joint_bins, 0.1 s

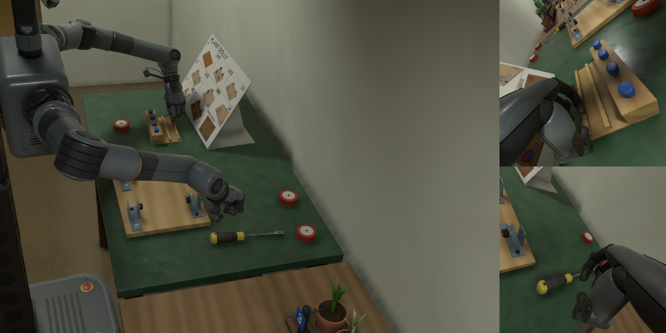R joints 31 108 -56 124 92 -23 0, 493 -370 943, 1 0 -100, 87 49 1, 8, tips 17 29 107, 25 64 109, 6 44 75, -13 40 66. L joints 42 65 -53 68 119 -68 -90, 552 380 817, 0 0 -100, -9 100 0, 8, tips 17 -29 108, 25 -64 109, 6 -43 75, -13 -40 66. Torso joints 685. Base. Camera 2 -1532 2022, 35 74 -58, 93 -37 9

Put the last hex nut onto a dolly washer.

128 128 128 128 128 128 128 21 128 128 128 128 128 128 128 128 128 128 128 128 128 127 128 126 128 128 127 23 128 128 128 128 128 128 128 128 128 128 128 128 128 128 128 128
